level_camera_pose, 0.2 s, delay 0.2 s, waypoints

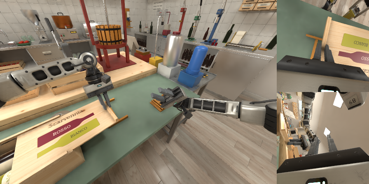R 74 228 274, -78 -55 -30, 61 -79 -12, 28. L -149 325 297, 23 93 -28, -76 0 -65, 11. Base. Camera 453, 0 63 78, 100 0 0
R518557318422445470561421488028 L463581324523593472424500435011 B500500500

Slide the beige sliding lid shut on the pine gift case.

R518557318422445471560421488028 L454581317521593470419499441000
